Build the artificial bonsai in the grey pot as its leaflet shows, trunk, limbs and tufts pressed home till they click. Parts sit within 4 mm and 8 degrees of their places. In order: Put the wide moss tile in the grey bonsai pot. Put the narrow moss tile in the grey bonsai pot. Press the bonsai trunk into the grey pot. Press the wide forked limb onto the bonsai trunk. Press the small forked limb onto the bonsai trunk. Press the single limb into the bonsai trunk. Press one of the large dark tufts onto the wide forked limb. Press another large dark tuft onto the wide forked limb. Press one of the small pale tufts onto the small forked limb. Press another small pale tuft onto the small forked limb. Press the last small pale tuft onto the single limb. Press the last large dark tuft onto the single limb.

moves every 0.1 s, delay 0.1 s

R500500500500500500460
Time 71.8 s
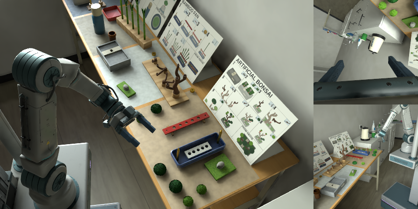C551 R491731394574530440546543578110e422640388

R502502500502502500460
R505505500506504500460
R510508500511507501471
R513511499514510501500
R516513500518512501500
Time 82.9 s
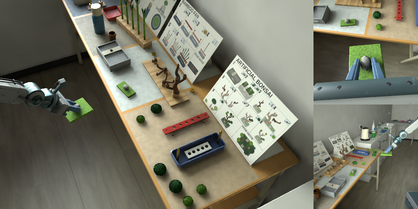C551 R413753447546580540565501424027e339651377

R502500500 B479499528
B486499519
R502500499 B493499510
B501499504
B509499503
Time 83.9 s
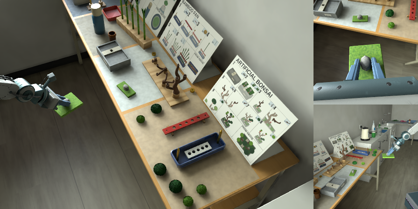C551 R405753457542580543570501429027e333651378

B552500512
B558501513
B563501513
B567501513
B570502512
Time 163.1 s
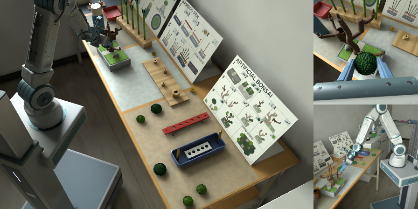C551 R435764568533577555586499448052e408647486

R499505499
R500505500
R500505500
R500505500
R500506500
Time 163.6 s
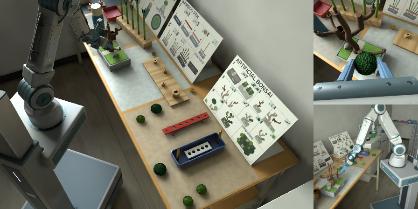C551 R435767567533577555586501448052e411648487

R500506500
R500506499
R500506499
R500506499
R500508499
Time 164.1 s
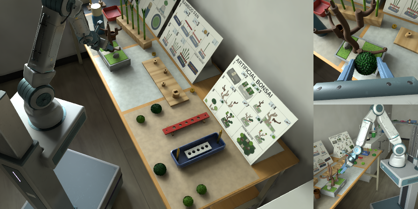C551 R435770568533576556586501449052e414650489

R500510499
R500500501500500500500
R500500500499500501500
hold
hold
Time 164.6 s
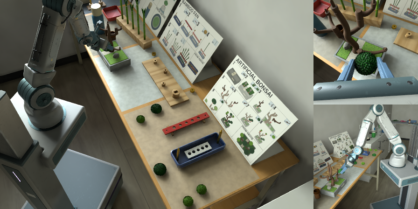C551 R435770568533576556586500449052e413650489

hold
hold
R500500499
R500499499
R500498499
hold
hold
R500500499500500500500
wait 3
R500500500
hold
hold
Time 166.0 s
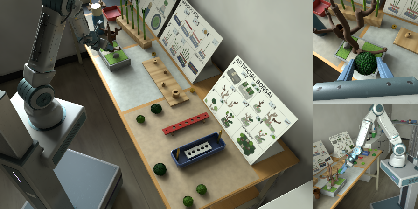C551 R435770568534576556586500449052e413650489

hold
R500500500500500500514
hold
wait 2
R500497499
R498488495500500501500
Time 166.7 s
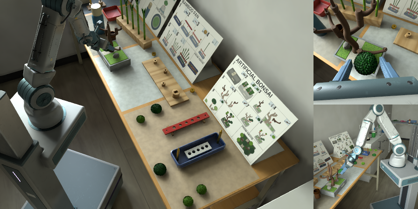C551 R435770568534576555586500449066e413650489

R498479489500501501500
R504478479500503500500
R514485470500506498507
R526498462499510497500
R534508458499513497500
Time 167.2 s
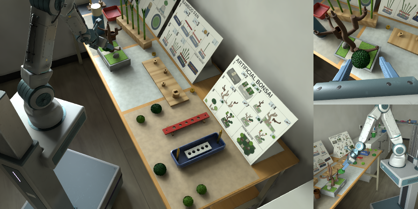C551 R437762560536576554584499445068e406644481

R537514457499514498500
R537517457499514499500
R537517457499515500500e522506494
R537518456499516501500
R537518456499516502500
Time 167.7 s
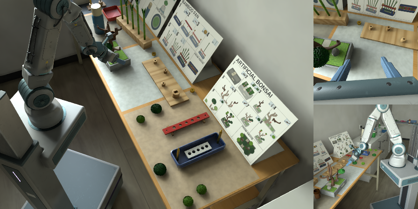C551 R455768537550576542568496426073e413645476

R536519456500516502500
R535519457500516502500
R535519456500517501500
R535519457500516501500
R535519457500516500500e529515488
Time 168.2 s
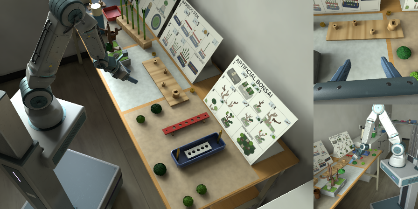C551 R473778514557578526544498410073e425650473

R535520458501515500500e529517487
R533520460501514500500e527517488
R529517464501513499500e524516489
R524514469500511499500
R519511476500508499500
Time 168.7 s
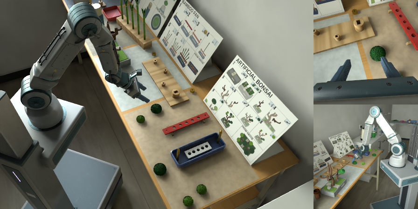C551 R490788493562577512519500402073e439658466

R513508483500505500500
R507504491500503500500
hold
hold
hold
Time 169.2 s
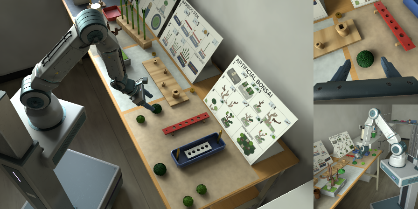C551 R496792486563577506510500401073e444661464

R503506501
R506513502
R509519502
R509519502501500499500
R508518502
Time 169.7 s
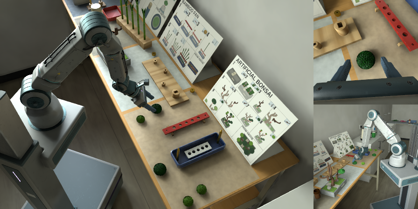C551 R498796486563577506510500401073e448666465

R507516501
R506512501
R504509500
R502505500
hold
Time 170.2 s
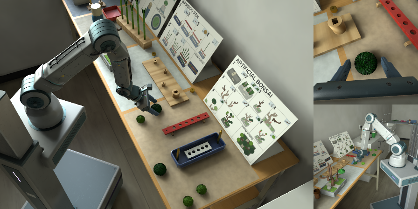C551 R501804487564577507510500401073e454673465

hold
R500499500500500500460
R500500500500500500460
R500500500500500500460
R500500500500500500490
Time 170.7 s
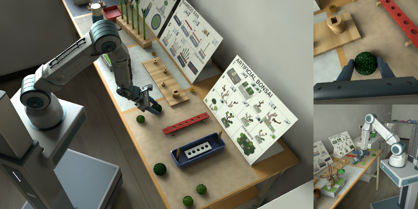C551 R501804487564577507510500401053e454673465

R500499500500500500490
R500493500500500500490e496494497
R500485500e491487497
R499479500e486482497
R499478501e484481498
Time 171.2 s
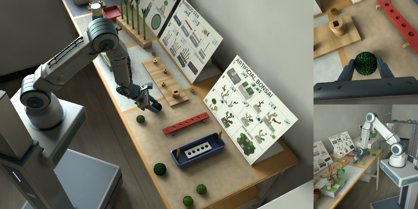C551 R501800487564576507510500401053e452671465

R500486500
hold
R500500500
hold
hold
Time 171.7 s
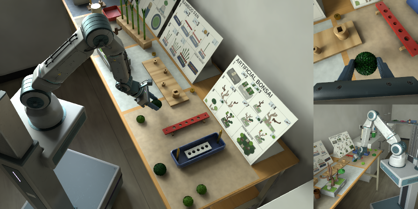C551 R501795487564577507510500401053e448666464

hold
R495495510500499500500
R488490520500497500500
R482484529500496500500
R478481534500495500500
R476479539500495500500
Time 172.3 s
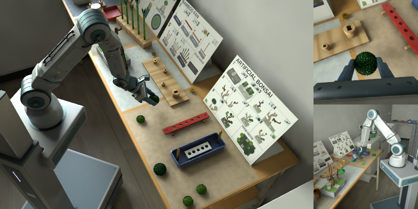C551 R497792494564577509514500401053e444663468

R473478542500494500500
R472477543500494500500e471483517
R473476543500494500500e470484514
R473477543500494500500e470486514
R473477544500493500500e469487513
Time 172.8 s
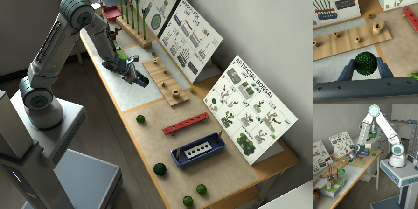C551 R484780515563576515524500403053e429654478

R473477544500493500500e470488511
R473477544500494501500e472490509
R473477543500494500500
R472477543500494500500
R472477544500493500500
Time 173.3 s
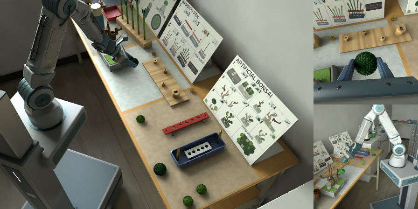C551 R470768538560577522535500406053e414648484

R472478544500493500500
R473480544501494500500
R474484542501494500500
R478495535500495500500
R483507526500496500500
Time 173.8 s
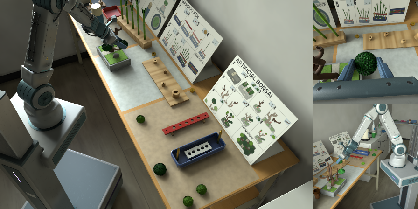C551 R457758561557576529545500411053e406647488

R491515514
R497517505
R500512500
hold
hold
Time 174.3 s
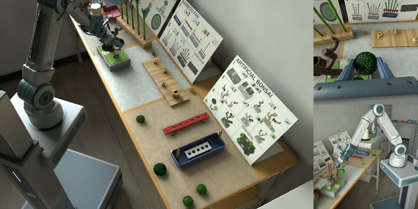C551 R452764568556576531548500412053e408651495

hold
R501501500
R501504500
R501505500500499500500
R500506500
R500505499
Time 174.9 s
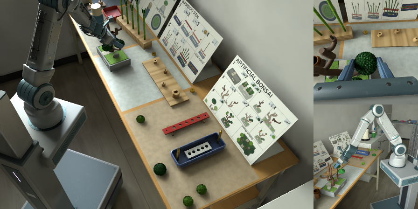C551 R452765568556577531548500413053e408651495

R500506500
R500506500
R500506500499500500500
R500505500
R500505500
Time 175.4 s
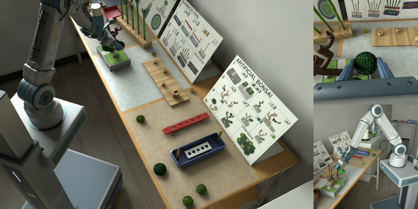C551 R452768568556577531549500413053e409653497

R500506500
R500506499e506503502
R500505499
R500506499
R500509499
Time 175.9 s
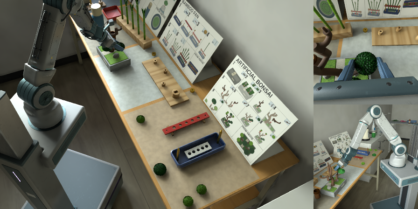C551 R452770568556576531549500413053e411654498

R500511500
R500512499
R500501500499500501500
hold
hold
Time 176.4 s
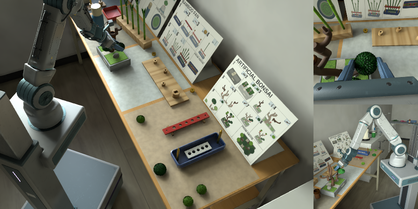C551 R452770568557576532549500413053e411654499

hold
hold
hold
R500499499
R500497499
hold
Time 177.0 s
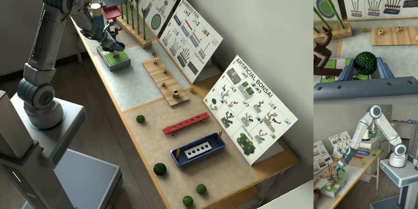C551 R452770568557576531549500413053e411654499

R500497499500500501500
hold
hold
R500499499500500500500
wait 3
R500500500
hold
hold
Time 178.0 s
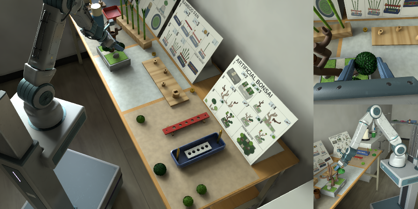C551 R452770568556577531549499413053e411654498

hold
R500500499500500500514
hold
hold
R498492499
R494481496
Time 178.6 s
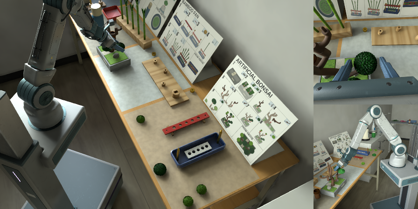C551 R452770568556577531549499413067e411654498

R495475485501501500500
R502477471501502500493
R514483456500504500500
R521489445500505500500
R525493439500506500500
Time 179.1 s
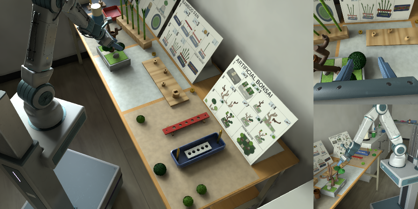C551 R453760557557577530546500411060e405646487

R527496436499506500500
R528497436499506500500
R529498436500506500500
R529498436500506500500
R529499436500506500500
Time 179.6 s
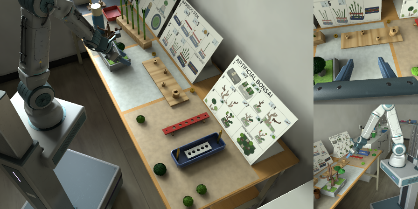C551 R466758524560576524537500407060e401639471

R529499436499506500500
R529499435499506500500
R528498436500506500500
R528498436500506500500
R529498435499506500500
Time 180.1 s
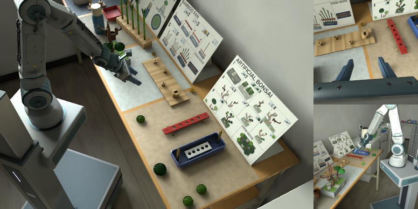C551 R480757491562577517527500404060e402638459

R529498435499506500500
R529498435500506500500e512503468
R528498435500506500500e513505464
R529499433499506500500
R528500433499507500500
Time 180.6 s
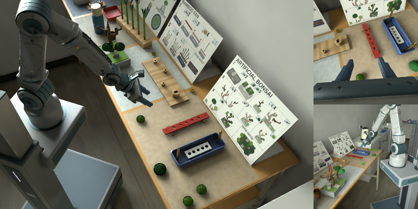C551 R495756458563577511517500401060e407639444

R527503434500508500500
R526506434500508500500
R525511434500509500500
R524515435499511499500
R523519436499513499500
